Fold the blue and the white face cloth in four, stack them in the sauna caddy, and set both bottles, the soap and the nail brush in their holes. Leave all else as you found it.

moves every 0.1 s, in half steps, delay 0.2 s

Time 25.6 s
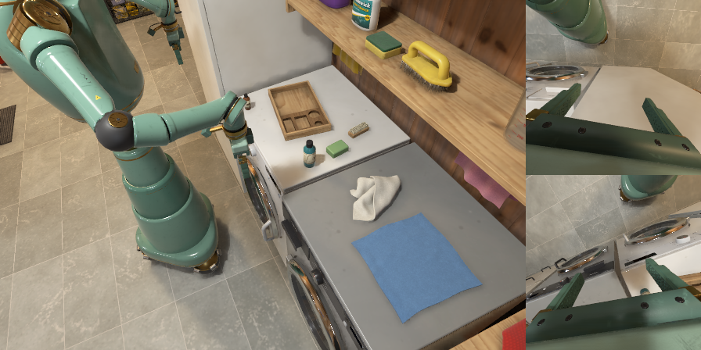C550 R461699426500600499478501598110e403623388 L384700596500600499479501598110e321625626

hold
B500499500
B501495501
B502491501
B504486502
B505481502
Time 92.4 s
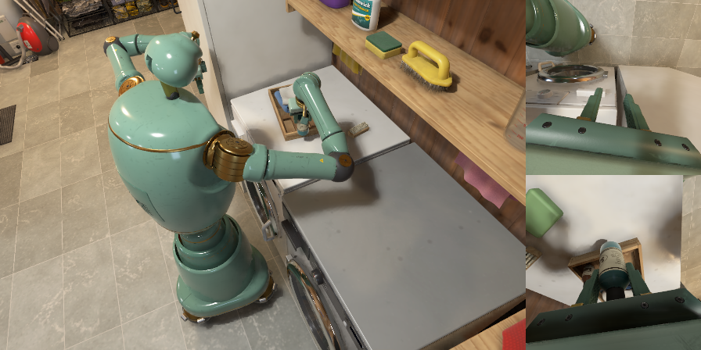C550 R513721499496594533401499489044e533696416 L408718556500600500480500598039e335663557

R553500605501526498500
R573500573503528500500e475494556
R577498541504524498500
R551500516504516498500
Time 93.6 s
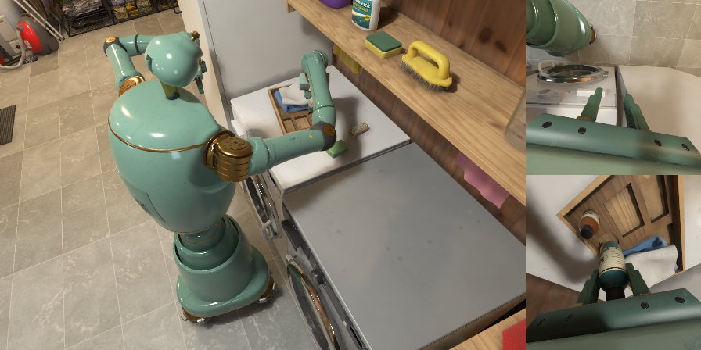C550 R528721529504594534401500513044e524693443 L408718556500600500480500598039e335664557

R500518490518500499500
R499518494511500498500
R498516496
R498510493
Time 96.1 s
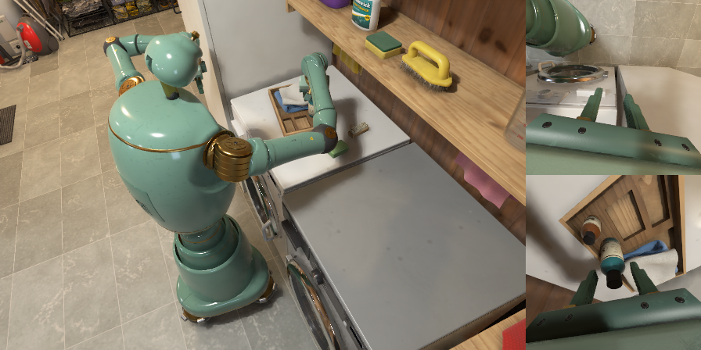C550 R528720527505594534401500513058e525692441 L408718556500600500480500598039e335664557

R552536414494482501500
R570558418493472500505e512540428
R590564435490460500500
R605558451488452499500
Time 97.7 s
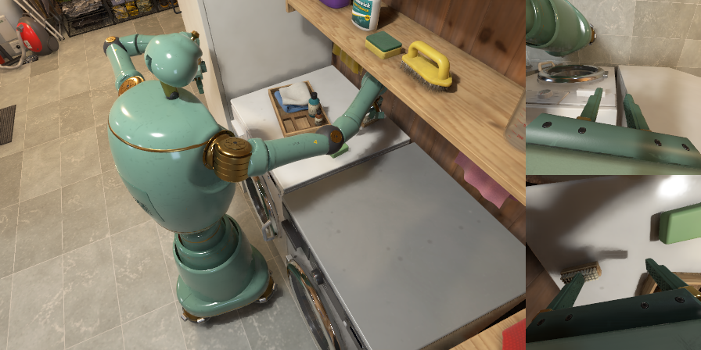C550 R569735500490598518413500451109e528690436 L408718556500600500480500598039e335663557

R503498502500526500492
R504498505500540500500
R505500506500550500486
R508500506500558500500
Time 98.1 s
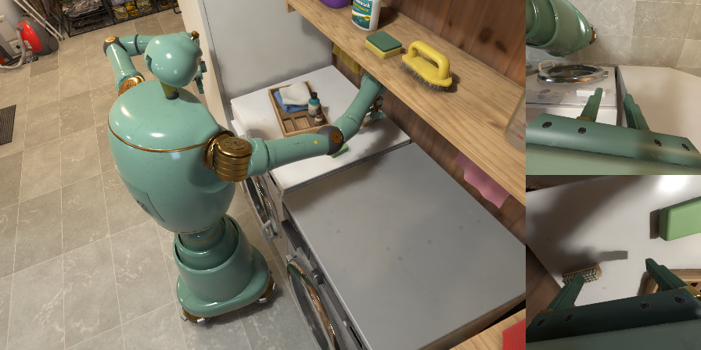C550 R570735501491598519409500459109e528690435 L408718556500600500480500598039e335663557

R510500507500564500493
R508498509500564500500
R507498508500564500494
R507498508500564500500
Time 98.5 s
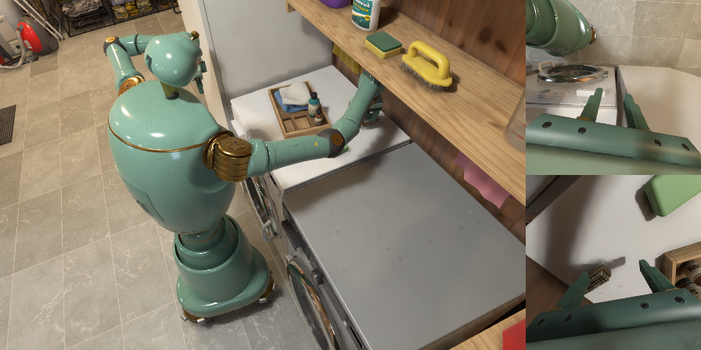C550 R571735502499598520400500498088e529692434 L408718556500600500480500598039e335663557

R508500506500566500494
R508498506501564498500
R506498505501564498494
R506498505500562500500
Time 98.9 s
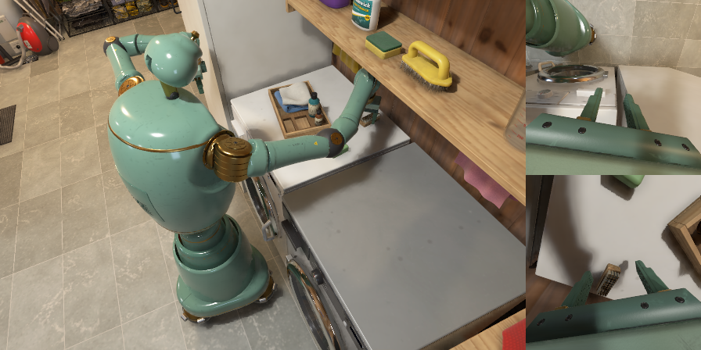C550 R573735504509598518410500543076e529692434 L408718556500600500480500598039e335663557

R506498505500556500500
R505498504500544500500
R503498500500532500500
R501500498500518500500
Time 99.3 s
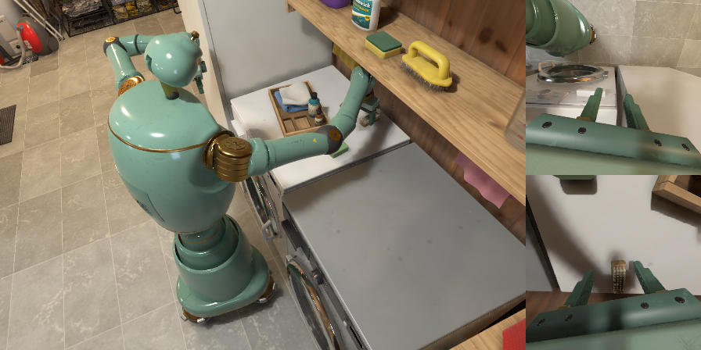C550 R574735505516598513437500578070e527691437 L408718556500600500480500598039e335663557

R500500500500506500497
hold
hold
hold
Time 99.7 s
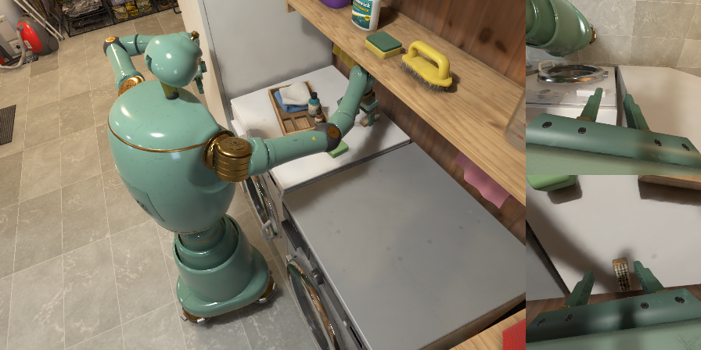C550 R575735505518598510450500587069e527690439 L408718556500600500480500598039e335663557

hold
R510478510504500491500
R521460521509502484500
R533464533514502475500
R538486539517502470500
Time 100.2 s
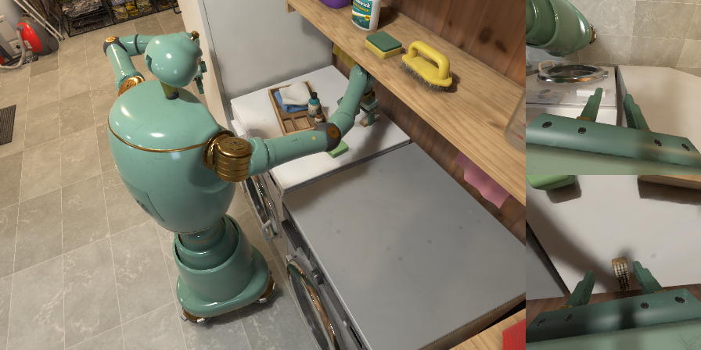C550 R576733506520597511450500586067e527690439 L408718556500600500480500598039e335663557

R536516535515500474500
R528534526511500478500
R515528514
hold
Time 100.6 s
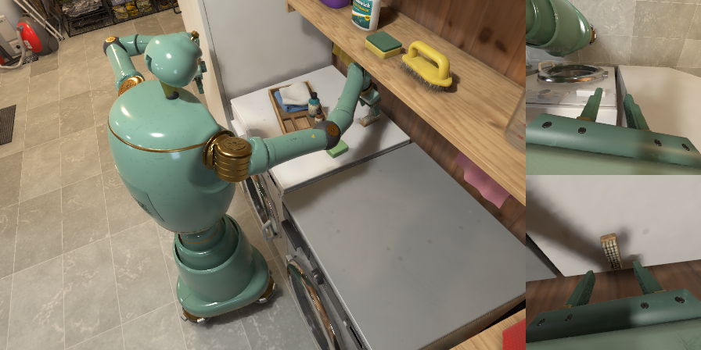C550 R583730513536591520451500587067e526689440 L408718556500600500480500598039e335663557

hold
hold
R501518498503498500490
R501536498503498500479
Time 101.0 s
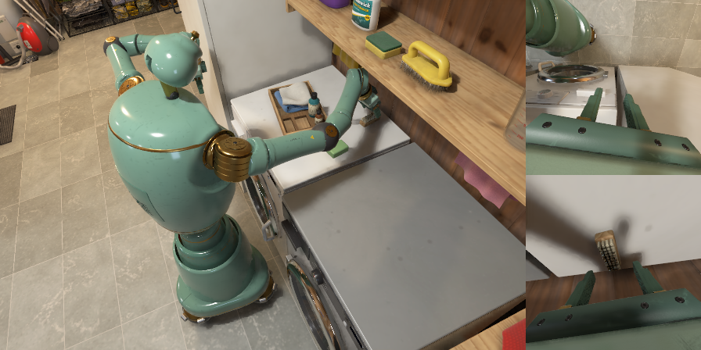C550 R585734515541588523451501587067e526691441 L408718556500600500480500598039e335663557

R500542497
R498534499500500500494
R500520500
R500510500500500500460
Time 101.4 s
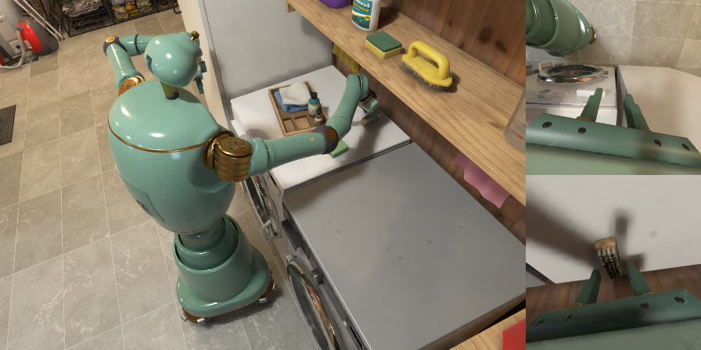C550 R585740515541588524450500587046e525694440 L408718556500600500480500598039e335663557

hold
R498502499
hold
R498496499
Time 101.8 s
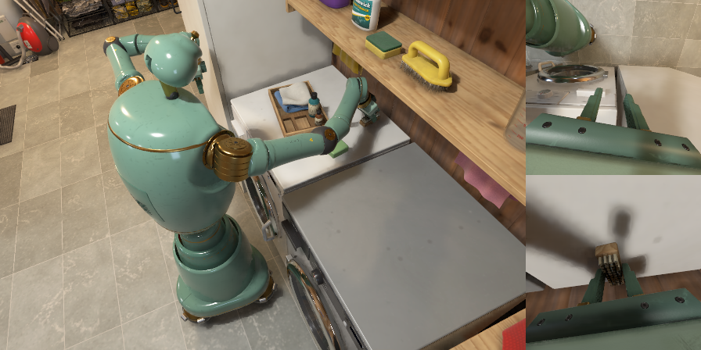C550 R585742515541588524450500587031e525695440 L408718556500600500480500598039e335663557

R497468498500496500500
R491434498500492500500
R464414495500486500500e524480465
R431412488500482500500
R405420483499476502500
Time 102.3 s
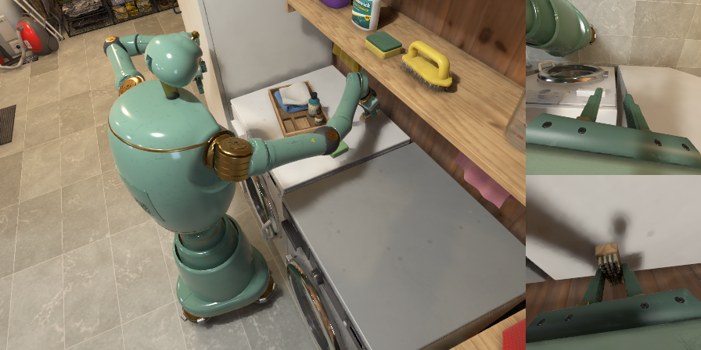C550 R584734515540588525447500585031e526694439 L408718556500600500480500598039e335663557

R389428481500472503500
R379438481499468502500
R372446483499464502500
R368460488498458503500
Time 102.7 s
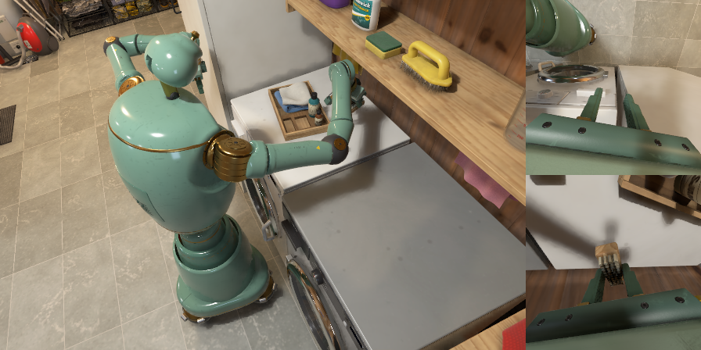C550 R564718512536587533433500574031e531693428 L408718556500600500480500598039e335664557

R363472492498452503500
R361484495499446502500
R361494498499444502500
R366506498499442502500
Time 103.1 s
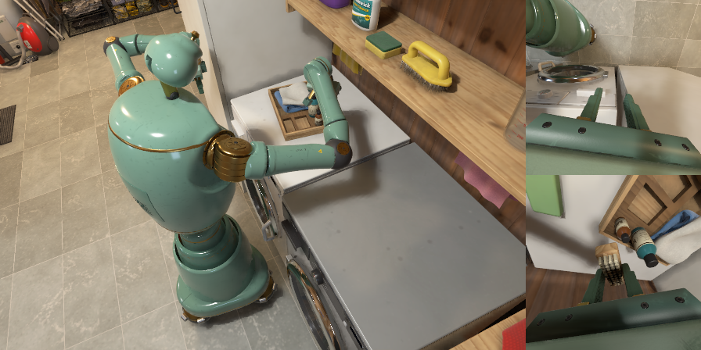C550 R536710510524588542413500550031e533692422 L408718556500600500480500598039e335664557

R373518502499440502500
R394548510499442502500
R420576520500444500500
R449588524502454501500
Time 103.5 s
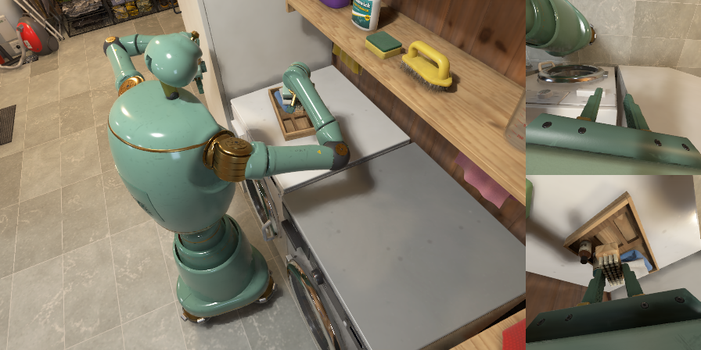C550 R510713510506588547401500511031e532694423 L408718556500600500480500598039e335664557

R473582522502466501500e466566502
R489550512500480500500e477542500
R496518502e490516500
R500500500e500502500
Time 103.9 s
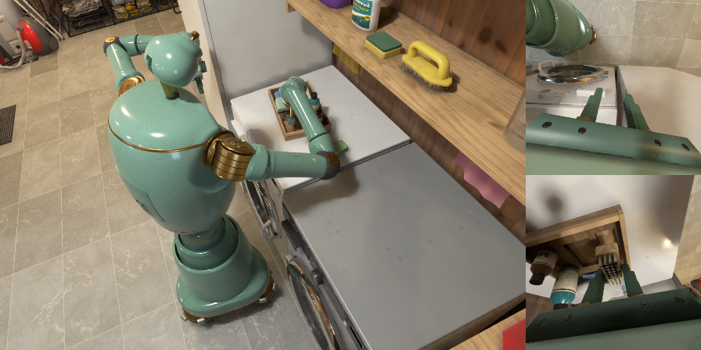C550 R501730515491588546402500481031e525707425 L408718556500600500480500598039e335664557

hold
R500500500501500498500
R500504500506500492500
R500508500510502487500
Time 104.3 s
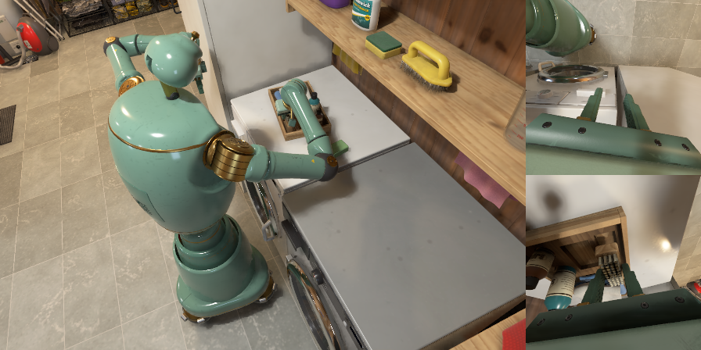C550 R501731515491588546402500480031e524710425 L408718556500600500480500598039e335664557

R500512503512502481500
R500512503513500480500
R499514502509500484500
R500514500506500492500
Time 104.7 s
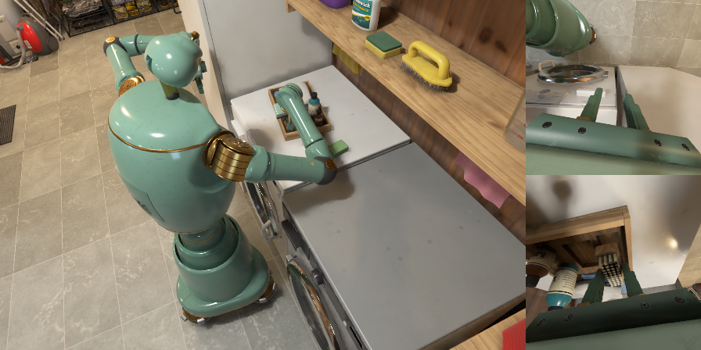C550 R501733515500585552403512481031e523712424 L408718556500600500480500598039e335664557

R500514500
R500512500
R496508495
R494504491
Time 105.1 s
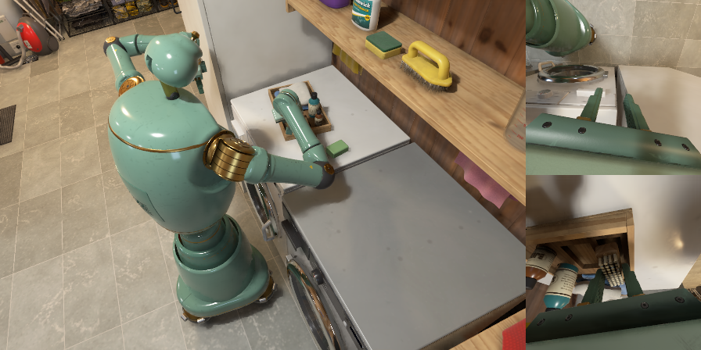C550 R501736516504583555403518481031e521715422 L408718556500600500480500598039e335664557

R493500490
R494500491
R495502494495500506500
R498506496490500513500
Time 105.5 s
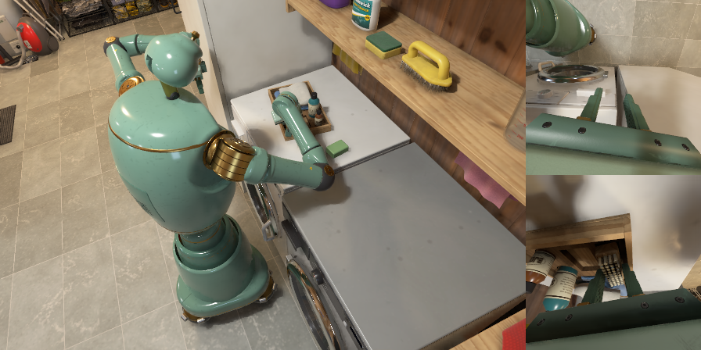C550 R500737514505583556403518481031e521716421 L408718556500600500480500598039e335664557

R500506500488500516500
R502508501488500519500
R503506500491500516500
R504506501493500512500
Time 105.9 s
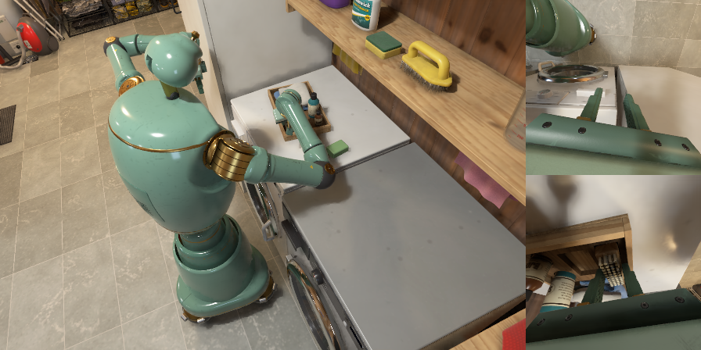C550 R500738514497586550402508480031e522715421 L408718556500600500480500598039e335664557

R503510502495500506500
R502512501
hold
R500502500
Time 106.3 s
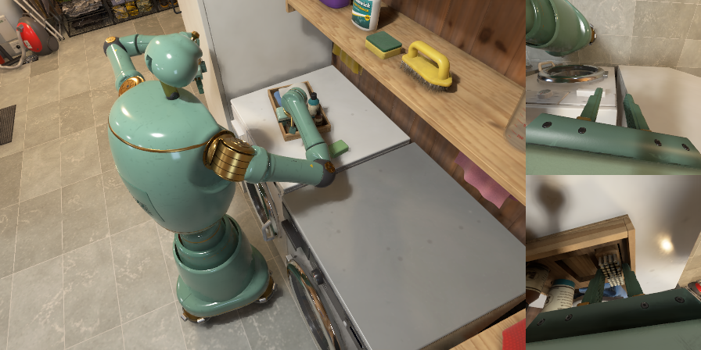C550 R501740515490588546402500480031e522714423 L408718556500600500480500598039e335664557

hold
hold
R500498500500500500510
R500498500500500500505
hold
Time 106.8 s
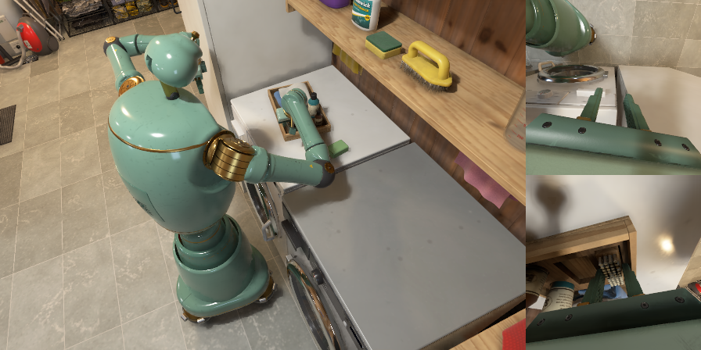C550 R501741515490588546402500480031e522715423 L408718556500600500480500598039e335664557

hold
R500494497500500500503
R502468497
R507440490498500499519
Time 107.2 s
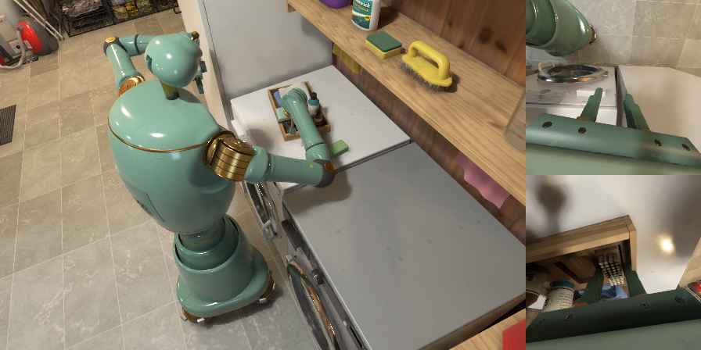C550 R501741515490588546402500480036e522715423 L408718556500600500480500598039e335664557

R528432466492496497500
R552440439488492496525
R574458418481488495500e535448447
R587472405476486495519e532450439
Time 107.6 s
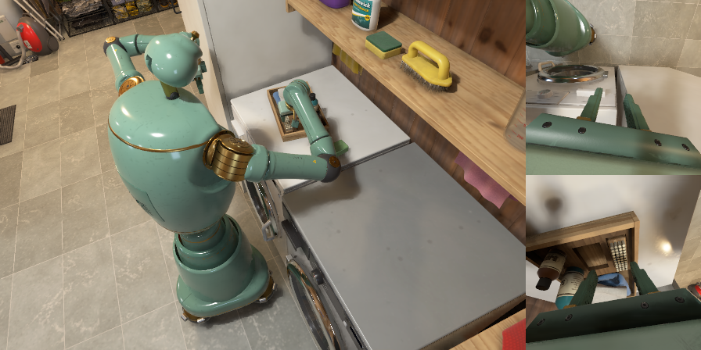C550 R504730510491590543402501478073e526708422 L408718557500600500480500598039e335664557

R594488403473484492500e526454439
R599502407470482490507e520460447
R604524416467480487500
R601544426465478486500
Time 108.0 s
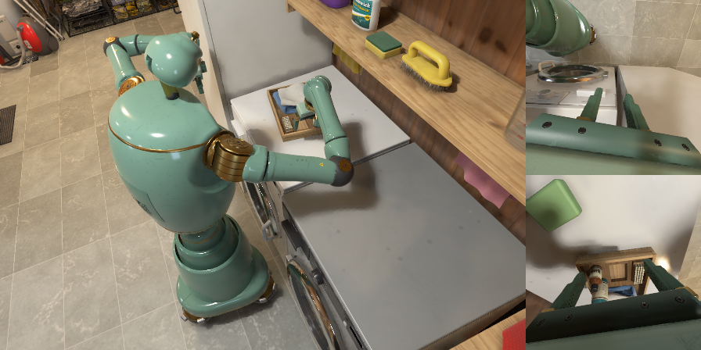C550 R522725491492596528405501468110e533698410 L408718556500600500480500598039e335664557

R588552444467480487500
R570548458474484488500
R540528477486492492500
R516512489
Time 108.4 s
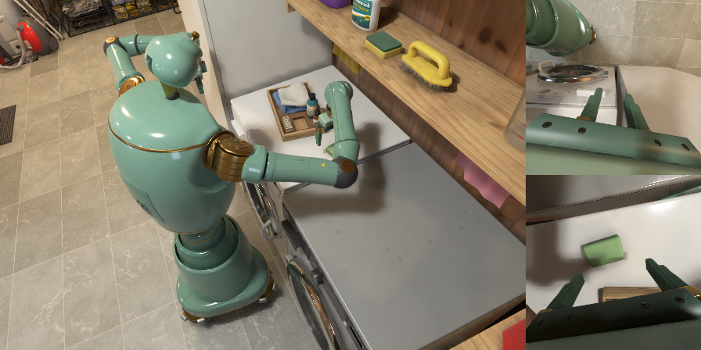C550 R541733478497600505411500455109e534694405 L408718556500600500480500598039e335664557

R502502497498500499500
hold
R500502500498500499490
R498518499498498499500
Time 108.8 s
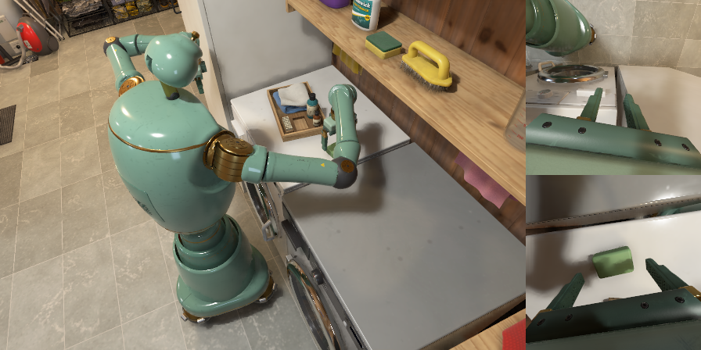C550 R545736476500600501412500453109e534695406 L408718556500600500480500598039e335664557

R497534498498498499489
R498540496
R500534497500498500494
R500522500
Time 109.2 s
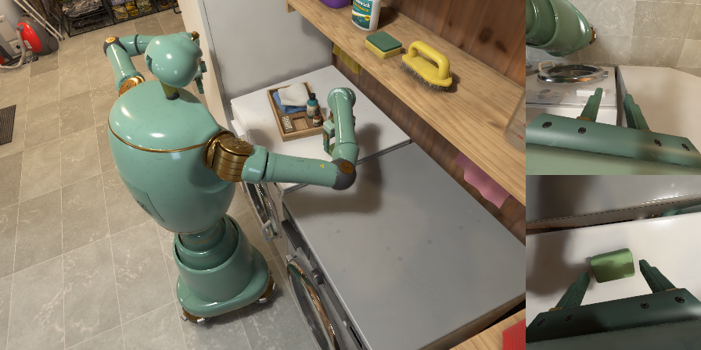C550 R545740476500600499412500452088e533697406 L408718556500600500480500598039e335664557

R500510500500500500460
R500502500500500500460
R498502499500500500490
R498502499500500500490
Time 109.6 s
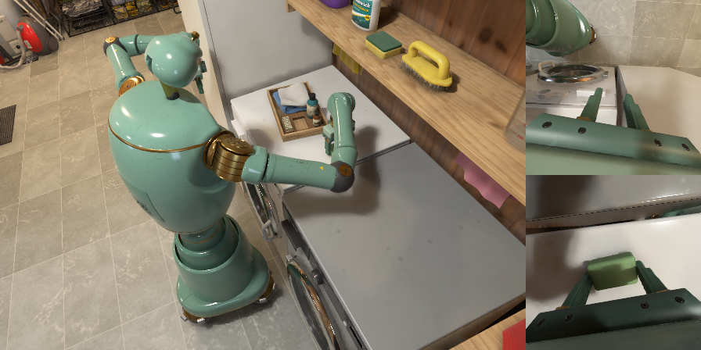C550 R545744476500600500413500451074e532699406 L408718556500600500480500598039e335664557

R498496499500500500490
R498468499500498500500
R492436501500492500500e511470506
R465414506500482500500e513458512
R436412514498470499500e511454521
R411422525498458499500
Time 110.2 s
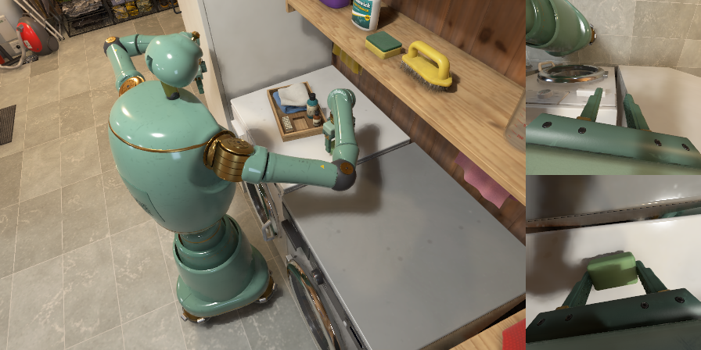C550 R544738476500600500414500450074e533696406 L408718556500600500480500598039e335664557

R398438535499450502500
R405458546499446502500
R422474554499444502500
R437486560500442503500
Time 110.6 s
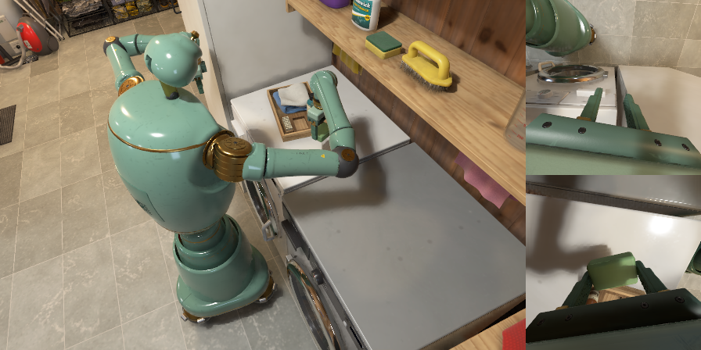C550 R528723481501600499430500428074e535688412 L408718556500600500480500598039e335663557

R447494563502442501500e481504571
R455502566502442501500e477504570
R464510568500444500500e472506569
R485528576501444498500e462530569
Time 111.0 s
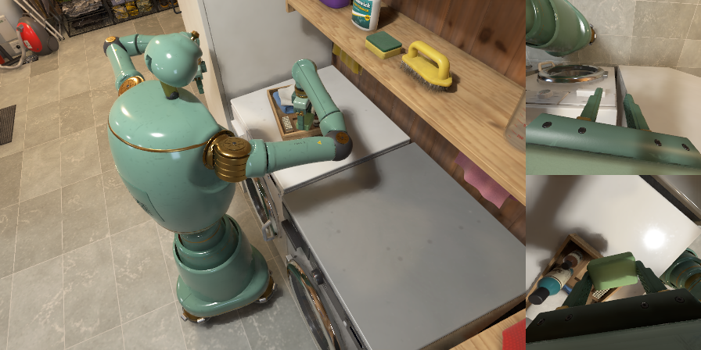C550 R514720493500600499465499406074e533686427 L408718556500600500480500598039e335663557

R507546583503446500500e455546566
R523556575502456501500e456546555
R527550561503466500500e460538543
R519532532
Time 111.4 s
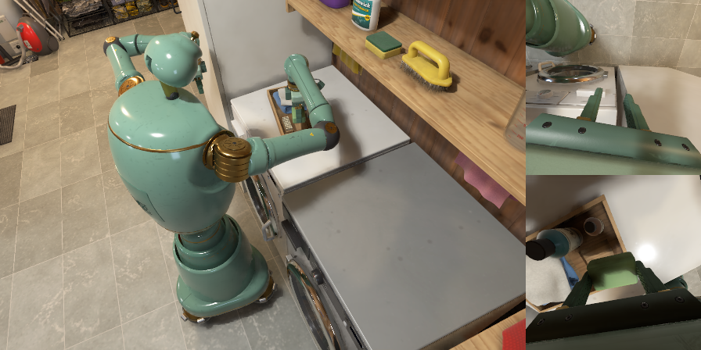C550 R511725509500600498505498400074e525691442 L408718556500600500480500598039e335664557

R507512510502494497500
R503500500
R501498498500500500500
hold
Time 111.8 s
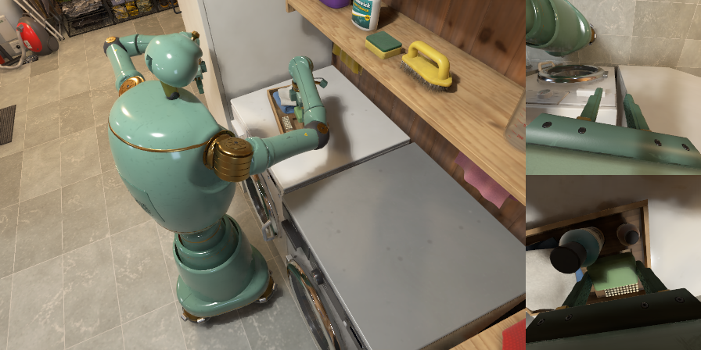C550 R514732517500600499520499402074e520696448 L408718556500600500480500598039e335664557

R498500499502500501500
R495508496506502509500
R492518494508502519500
R492522494507502520500
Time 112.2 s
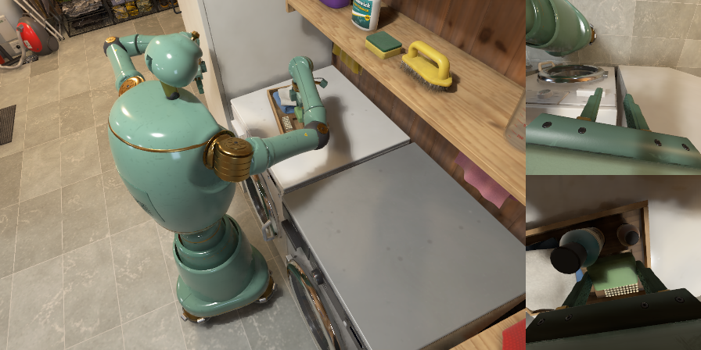C550 R514732517500600500520500402074e520696448 L408718556500600500480500598039e335664557

R491520496506502515500
R494518498504502508500
R497516498
R502510497
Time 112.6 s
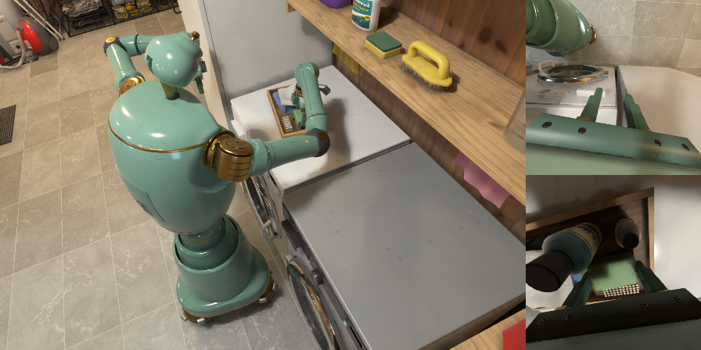C550 R513737516488599505518507402074e519702444 L408718556500600500480500598039e335664557

R506502495
R510498493
R509500492
R506502495497500490500
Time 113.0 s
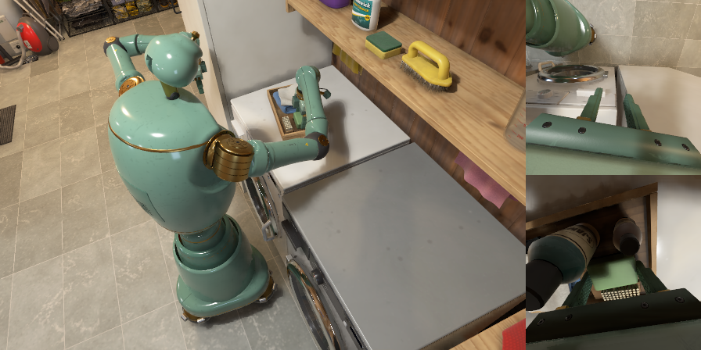C550 R513739516487599505518508402074e519704443 L408718556500600500480500598039e335664557

R502508497493500482500
R500510500492500481500
R499510502492500484500
R497512500
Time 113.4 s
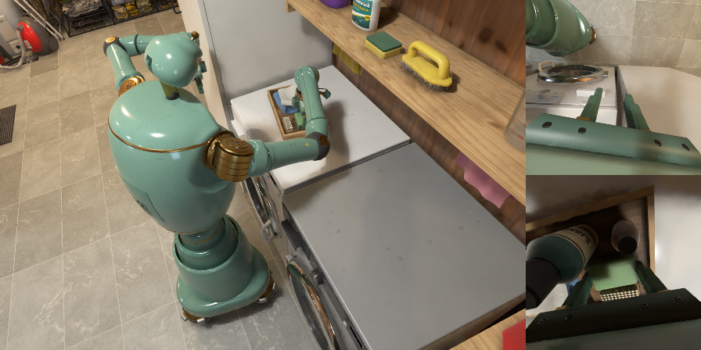C550 R514740515492600504519505402074e519703443 L408718556500600500480500598039e335664557

R497512500
R497508500
hold
hold
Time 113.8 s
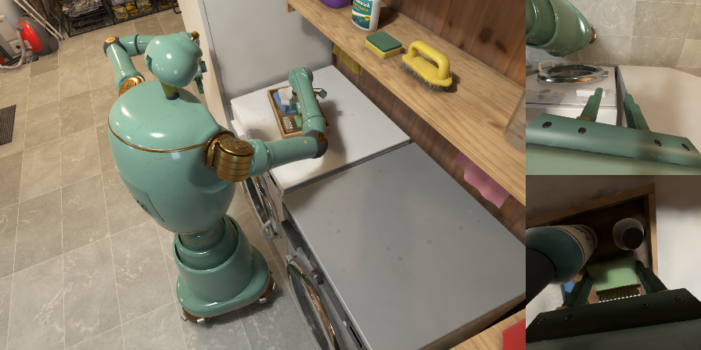C550 R514742515499600500519500402074e518703445 L408718556500600500480500598039e335664557

R497506500500500500511
hold
hold
hold
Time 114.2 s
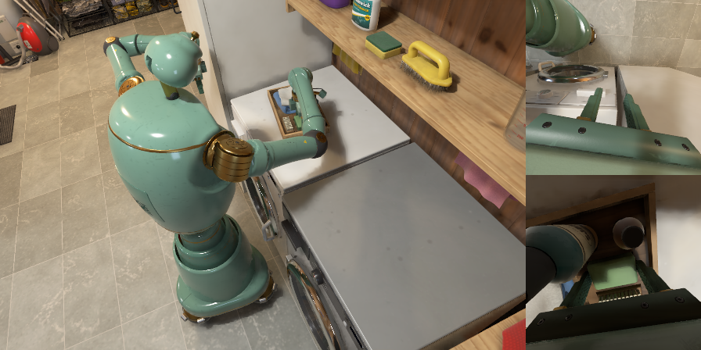C550 R514742515500600500519500402085e518703445 L408718556500600500480500598039e335664557

R498500499502500501503
R498476499
R499448494
R504424475
